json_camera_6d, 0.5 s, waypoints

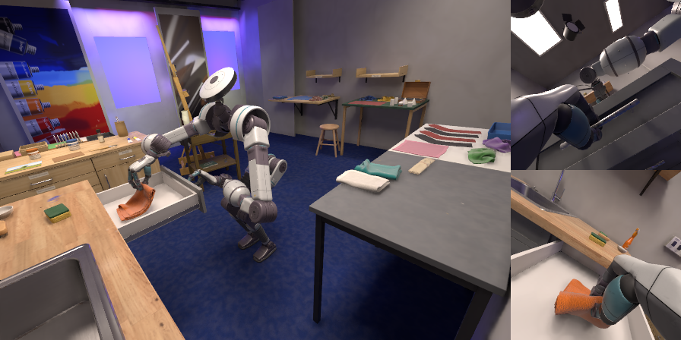R -602 88 1221, -9 97 24, -74 9 -67, 3, tips 14 39 153, 31 60 154, 6 65 156. L -401 88 1392, -71 51 -48, 23 82 52, 0, tips 21 -51 152, 29 -66 155, 6 -64 153. Base. Camera 1407, -8 -91 -41
{"right": {"position": [-0.602, 0.088, 1.221], "rotation": [0.668, 0.237, -0.705, -0.738, 0.091, -0.669], "gripper": 0.003, "thumb": [0.014, 0.039, 0.153], "index": [0.031, 0.060, 0.154], "middle": [0.006, 0.065, 0.156]}, "left": {"position": [-0.401, 0.088, 1.392], "rotation": [-0.666, -0.258, 0.700, 0.235, 0.818, 0.525], "gripper": 0.000, "thumb": [0.021, -0.051, 0.152], "index": [0.029, -0.066, 0.155], "middle": [0.006, -0.064, 0.153]}, "base": [0.000, 0.000, 0.000]}

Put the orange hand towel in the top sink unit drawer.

{"right": {"position": [-0.569, 0.110, 1.263], "rotation": [0.667, 0.238, -0.706, -0.739, 0.095, -0.667], "gripper": 0.000, "thumb": [0.024, 0.074, 0.141], "index": [0.028, 0.041, 0.145], "middle": [0.007, 0.052, 0.149]}, "left": {"position": [-0.398, 0.088, 1.391], "rotation": [-0.666, -0.253, 0.702, 0.238, 0.820, 0.521], "gripper": 0.000, "thumb": [0.023, -0.081, 0.138], "index": [0.028, -0.038, 0.142], "middle": [0.006, -0.061, 0.151]}, "base": [0.000, 0.000, 0.000]}
